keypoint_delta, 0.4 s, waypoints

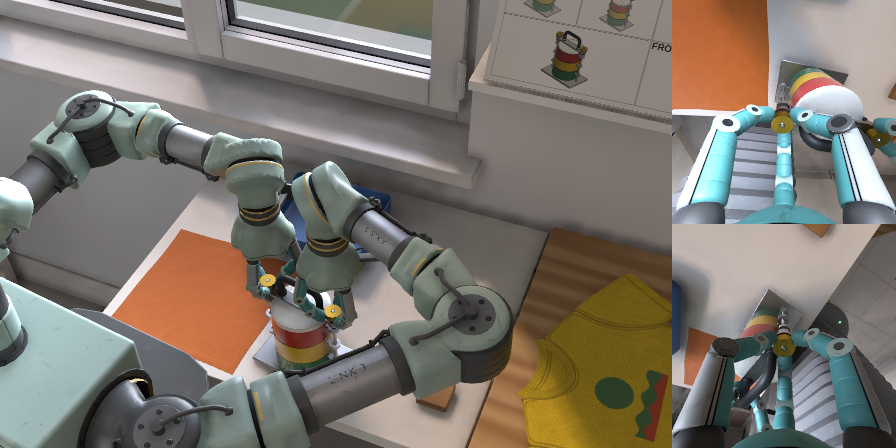R -48 1049 874, 0 100 -1, -46 -1 -89, 20, tips 0 -18 146, 16 9 146, -14 10 146. L -148 1048 940, -1 100 0, 99 1 15, 20, tips 0 16 146, 16 -11 147, -16 -9 146. Base. Camera 1205, -3 70 71, 100 4 0

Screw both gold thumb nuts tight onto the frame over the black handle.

R500499500496500486505501514t500509496i488494494m510493495 L499499500488500496517500505t500489494i483513491m517507491 B500500500
